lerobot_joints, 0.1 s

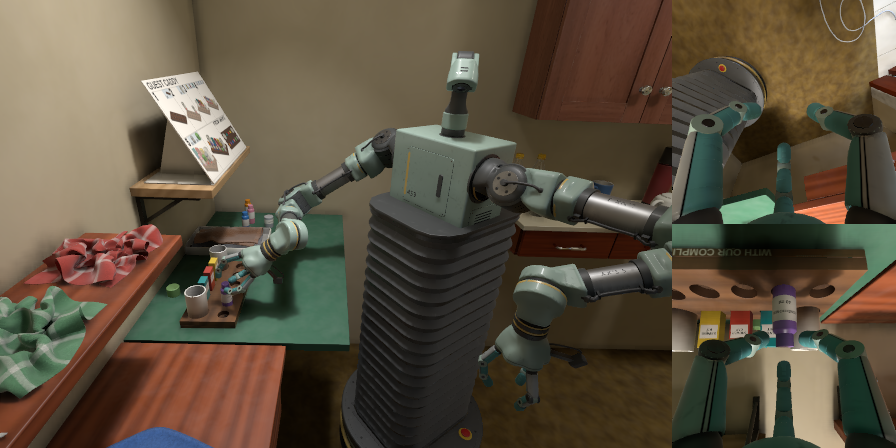R joints 49 33 -66 107 48 -124 71, 594 -246 903, 67 -41 -62, 72 56 40, 39, tips 0 -28 147, 24 14 147, -24 14 147. L joints 25 97 -53 138 95 -79 -50, 245 417 904, 0 0 -100, 50 87 0, 60, tips 0 38 146, 33 -19 146, -33 -19 146. Torso joints 409. Base. Camera 857 648 1511, -52 -74 -43, -82 57 4
{"right_j1.pos": 48.8, "right_j2.pos": 32.6, "right_j3.pos": -66.3, "right_j4.pos": 106.7, "right_j5.pos": 47.9, "right_j6.pos": -123.6, "right_j7.pos": 71.5, "right_grip.pos": 28, "right_thumb_x.pos": 0.0, "right_thumb_y.pos": -27.7, "right_thumb_z.pos": 146.7, "right_index_x.pos": 23.9, "right_index_y.pos": 14.2, "right_index_z.pos": 146.7, "right_middle_x.pos": -23.8, "right_middle_y.pos": 13.6, "right_middle_z.pos": 146.7, "left_j1.pos": 24.8, "left_j2.pos": 96.6, "left_j3.pos": -52.6, "left_j4.pos": 138.1, "left_j5.pos": 95.2, "left_j6.pos": -79.4, "left_j7.pos": -49.9, "left_grip.pos": 42, "left_thumb_x.pos": 0.0, "left_thumb_y.pos": 37.8, "left_thumb_z.pos": 146.5, "left_index_x.pos": 32.8, "left_index_y.pos": -18.8, "left_index_z.pos": 146.5, "left_middle_x.pos": -33.1, "left_middle_y.pos": -19.1, "left_middle_z.pos": 146.5, "t1.pos": 408.8, "forward.pos": 0.0, "left.pos": 0.0, "turn_left.pos": 0.0}

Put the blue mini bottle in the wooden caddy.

{"right_j1.pos": 45.0, "right_j2.pos": 33.7, "right_j3.pos": -60.7, "right_j4.pos": 117.1, "right_j5.pos": 55.3, "right_j6.pos": -137.5, "right_j7.pos": 77.0, "right_grip.pos": 28, "right_thumb_x.pos": 0.0, "right_thumb_y.pos": -27.9, "right_thumb_z.pos": 146.7, "right_index_x.pos": 23.7, "right_index_y.pos": 14.1, "right_index_z.pos": 146.1, "right_middle_x.pos": -24.2, "right_middle_y.pos": 13.7, "right_middle_z.pos": 146.8, "left_j1.pos": 24.8, "left_j2.pos": 96.7, "left_j3.pos": -52.6, "left_j4.pos": 138.2, "left_j5.pos": 95.2, "left_j6.pos": -79.4, "left_j7.pos": -49.9, "left_grip.pos": 42, "left_thumb_x.pos": 0.0, "left_thumb_y.pos": 37.9, "left_thumb_z.pos": 146.4, "left_index_x.pos": 32.8, "left_index_y.pos": -18.9, "left_index_z.pos": 146.4, "left_middle_x.pos": -33.2, "left_middle_y.pos": -19.2, "left_middle_z.pos": 146.4, "t1.pos": 408.8, "forward.pos": 0.0, "left.pos": 0.0, "turn_left.pos": 0.0}
